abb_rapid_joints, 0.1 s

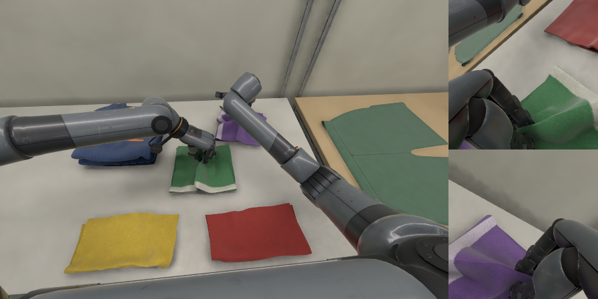R joints 40 19 -32 86 7 -85 55, 687 -126 890, 3 0 -100, 96 -28 3, 2, tips 17 30 123, 24 49 124, 6 49 125, -13 48 121. L joints 70 65 -76 122 103 -46 -31, 459 33 889, -1 -2 -100, 6 100 -2, 3, tips 13 -30 123, 24 -49 124, 6 -51 125, -13 -49 121. Torso joints 618. Base. Head -5 52. Camera 125 -6 1365, 61 -5 -79, -9 -100 0
T_ROB_R: MoveAbsJ [40.1,19.0,-31.5,85.9,6.6,-85.2,54.6], vmax, fine, tool0;
T_ROB_R: g_MoveTo 2.5;
T_ROB_R: Set_thumb [16.9,30.0,122.9];
T_ROB_R: Set_index [23.6,48.6,124.3];
T_ROB_R: Set_middle [5.6,49.2,125.4];
T_ROB_R: Set_ring [-12.6,48.0,121.5];
T_ROB_L: MoveAbsJ [69.6,64.9,-75.9,121.6,102.6,-45.5,-31.3], vmax, fine, tool0;
T_ROB_L: g_MoveTo 2.8;
T_ROB_L: Set_thumb [13.3,-30.4,122.9];
T_ROB_L: Set_index [23.6,-48.9,124.4];
T_ROB_L: Set_middle [5.6,-50.6,124.7];
T_ROB_L: Set_ring [-12.7,-48.6,121.2];
Set_torso [617.8];
Set_base [0.0,0.0,0.0];
Set_head [-4.9,52.1];

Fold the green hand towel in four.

T_ROB_R: MoveAbsJ [41.1,19.0,-30.8,86.6,7.1,-86.9,54.0], vmax, fine, tool0;
T_ROB_R: g_MoveTo 0.0;
T_ROB_R: Set_thumb [22.7,70.5,103.4];
T_ROB_R: Set_index [21.6,23.5,110.3];
T_ROB_R: Set_middle [5.6,34.6,117.2];
T_ROB_R: Set_ring [-12.2,48.3,121.2];
T_ROB_L: MoveAbsJ [70.2,65.6,-74.5,122.1,104.3,-46.4,-31.3], vmax, fine, tool0;
T_ROB_L: g_MoveTo 0.0;
T_ROB_L: Set_thumb [22.3,-72.9,101.9];
T_ROB_L: Set_index [21.7,-25.0,111.3];
T_ROB_L: Set_middle [5.6,-37.4,117.7];
T_ROB_L: Set_ring [-12.7,-47.5,120.7];
